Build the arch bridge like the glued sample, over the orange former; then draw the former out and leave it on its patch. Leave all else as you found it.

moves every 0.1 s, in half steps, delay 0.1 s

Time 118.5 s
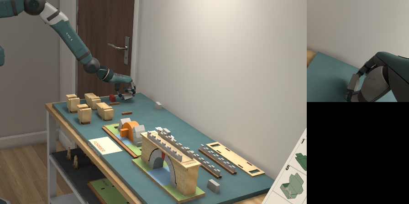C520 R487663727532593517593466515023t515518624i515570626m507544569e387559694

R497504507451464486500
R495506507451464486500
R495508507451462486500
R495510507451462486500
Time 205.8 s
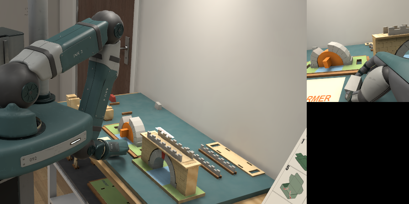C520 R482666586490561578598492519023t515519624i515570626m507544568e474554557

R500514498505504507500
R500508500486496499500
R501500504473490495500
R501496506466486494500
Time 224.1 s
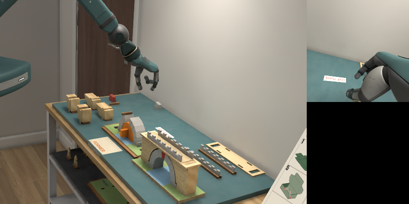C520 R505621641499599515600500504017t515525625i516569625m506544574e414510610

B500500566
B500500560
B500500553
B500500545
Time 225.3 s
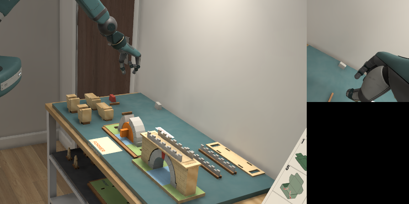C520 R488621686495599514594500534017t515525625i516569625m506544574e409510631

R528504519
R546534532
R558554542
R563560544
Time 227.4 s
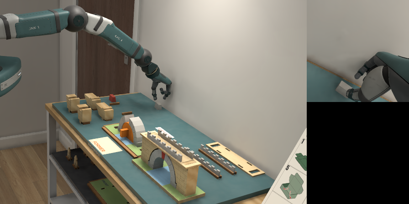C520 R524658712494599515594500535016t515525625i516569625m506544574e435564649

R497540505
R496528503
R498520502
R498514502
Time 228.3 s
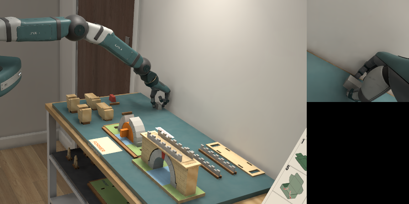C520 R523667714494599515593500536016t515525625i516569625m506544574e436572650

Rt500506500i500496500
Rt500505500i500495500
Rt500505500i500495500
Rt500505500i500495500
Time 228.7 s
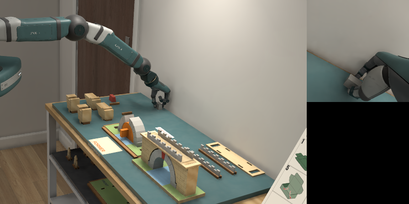C520 R523667714494599515593500536009t515530625i515565625m506544574e436572650

Rt500502499i500498499
Rt501504498i501496498m500500499
Rm500500497
Rt500506499i501495499
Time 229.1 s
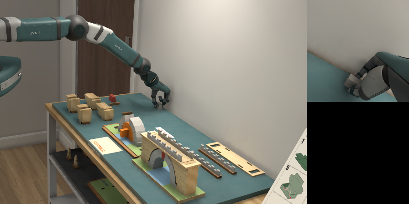C520 R523667714494599515593500536005t515533624i515563625m506544574e436572650

R499494494m500500497
R498482488m500500497
R498478466500504500500
R497486436500508500500
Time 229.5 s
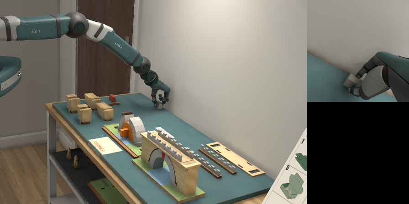C520 R523665712494599515594500535005t515533625i516563625m506544570e436570650

R497494413500510500500
R495496403500512500500
R494498399500514500500
R494500397498514502500
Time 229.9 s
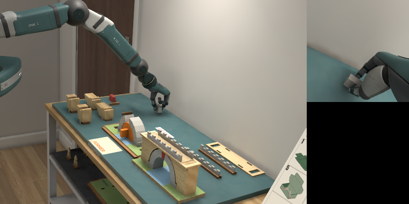C520 R522664693496599516596499527005t515533625i516563625m506544569e437557643

R496502397498514502500
R496502397500514500500
R495500395500516500500
R495500395500516500500
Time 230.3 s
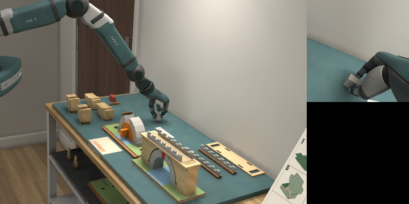C520 R520664671498599516599500516005t515533625i516563625m506544569e438548634

R496502397498516500500
R496502397498516502500
R495502405498516502500
R496502419500514500500
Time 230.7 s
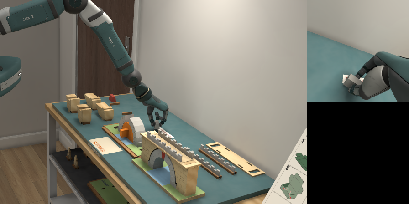C520 R519664649499599516600500504005t515533625i516563625m506544569e439543624

R497506438500510500500
R498508456498506500500
R499510474500504500500
R499512486500502500500t501505498i500495499m500500499
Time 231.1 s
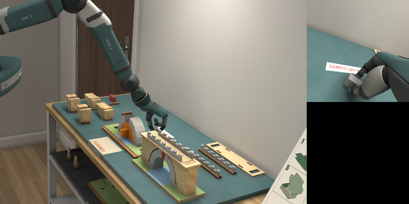C520 R519665637500599516600500497005t515533625i516563625m506544569e440541618

R501510494t501502499i500498499
R502506498t500499500i501500500m500500501
Rt500498500i500502500m500500501
Rt500496500i500504500
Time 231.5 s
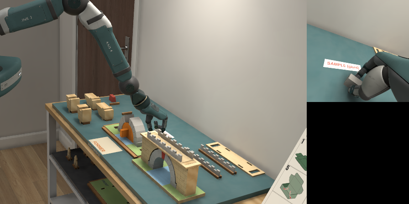C520 R519667636500599515600500496006t515532625i516563625m506544569e441543617

Rt500491500i500508500m500500501
Rt500493500i500506500m500500502
Ri500502500
Ri499499500m500500502
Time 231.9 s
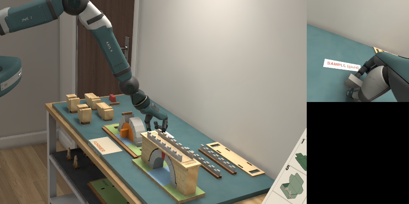C520 R519667636500599515600500496017t515525625i516570625m506544570e441543617

Rm500500502
Rm500500502
Rm500500502
Rm500500502
hold
R500490500t500489500i500511500
R499472496t500486500i500514500
R495450497
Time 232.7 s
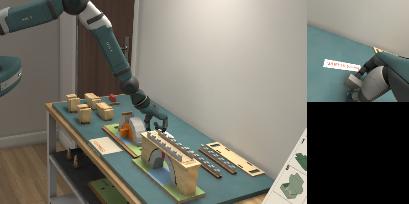C520 R519667636500599515600500496019t515523625i515571626m506543574e441542617

R486428502
R469426520500496500500
R447442542500490500500
R431464559500486500500
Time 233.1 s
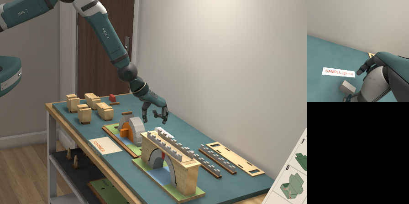C520 R515653637501599516600500497037t515511625i515583625m506544574e434531617

R423482567500484502500
R419496569500484502500
R419500569500482500500
R417500572500480500500
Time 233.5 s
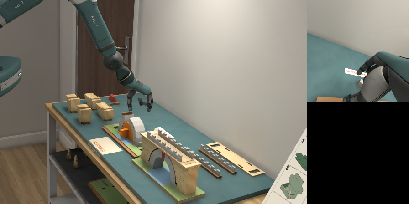C520 R501648649499599515600500507038t515511625i515583625m506544574e426522623

R417502572500480502500
R417502572500480502500
R417502572500480502500
R417500572500478502500
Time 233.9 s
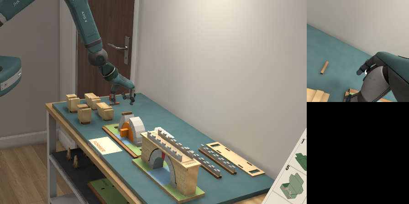C520 R481648665497599515597500524038t515511625i515583625m506544574e420519630

R415500572500478500500
R416502574500474498500
R416500574497468496500
R414500574495462493500
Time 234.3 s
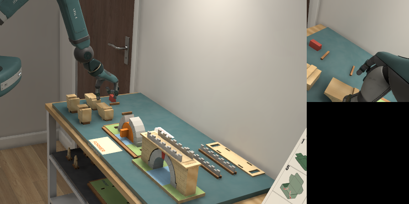C520 R464648680495599514591499540038t515511625i515583625m506544574e413516638

R414500574494460491500
R413502572492460491500
R414500574494458491500
R412500575494458491500
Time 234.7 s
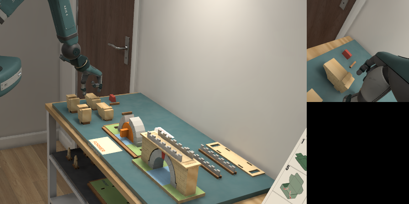C520 R446649695498600507576497565038t515511625i515583625m506544574e405516646

R410502573494458491500
R410502573496458489500
R411500571496460489500
R411500571496460491500
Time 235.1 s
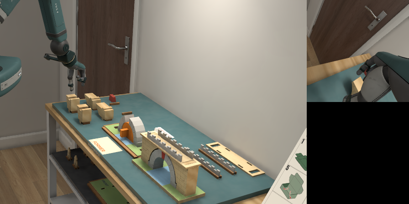C520 R428649710505600503551495586038t515511625i515583625m506544574e396516654

R411502571498460488500
R411502571500462488500
R411500569498462488500
R410500567498462488500
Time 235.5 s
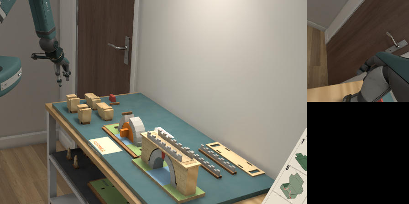C520 R410649725513599503523494597038t515511625i515583625m506544574e387518661

R410500567500464488500
R411502569502464487500
R410502567500466488500
R410500565500466488500
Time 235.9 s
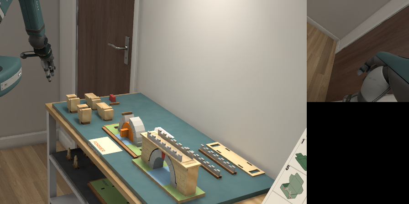C520 R392649740522597507494494600038t515511625i515583625m506544574e377521667

R410500565502468487500
R412502565504468487500
R412502567504468487500
R412502565502470487500
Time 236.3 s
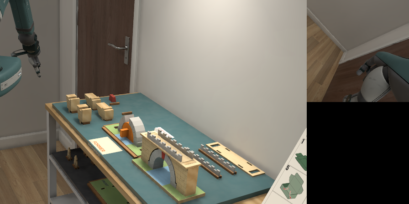C520 R373650755528595514469496595038t515511625i515583625m506544574e368527672

R412500565502472487500
R414500562504472489500
R416502562506472489500
R435502546504480491500
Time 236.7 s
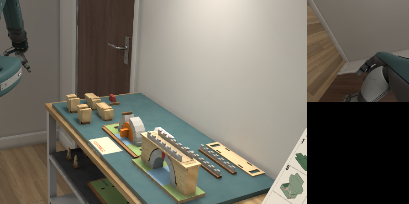C520 R355650770533592522448499585038t515511625i515583625m506544574e359534677

R469500520501490496500
hold
hold
hold
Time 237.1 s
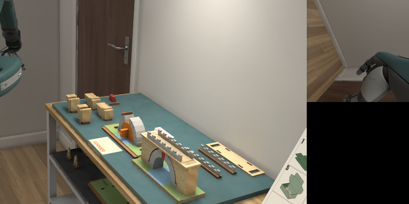C520 R347650776535590526440500580038t515511625i515583625m506544574e356538679

B500500498
B500500492
R502498500 B500500482
B500500471
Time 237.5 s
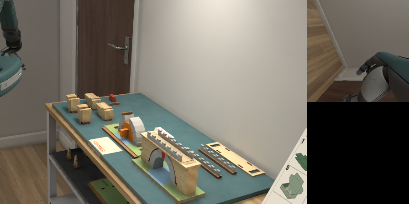C520 R348650776535590526441500581038t515511625i515583625m506544574e356538679

B500500461
R502500500 B500500453
B500500445
R502500500 B500500438
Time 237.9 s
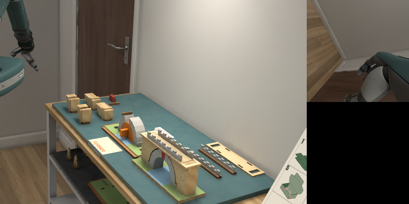C520 R367650775538590522450500587038t515511625i515583625m506544574e364538678

B500500432
R502498498 B500500428
B500500424
B500500422
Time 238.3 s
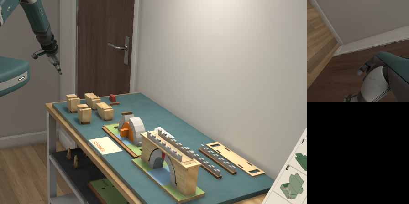C520 R402650768542590514469500595038t515511625i515583625m506544574e379538673

B500500420
R500500500502500500500 B500500420
B500500421
B500500424
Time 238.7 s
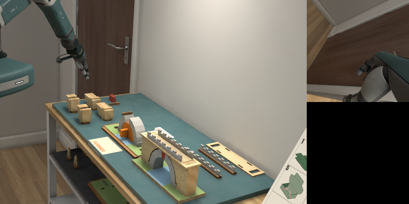C520 R439650750544590504493499600038t515511625i515583625m506544574e395538664

B500500428
B500500433
B500500439
B500500446
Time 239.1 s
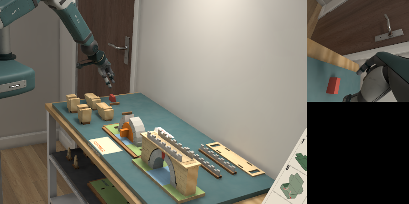C520 R469650727544590494515499599038t515511625i515583625m506544574e406538653

B500500453
B500500462
R498500500 B500500471
B500500481
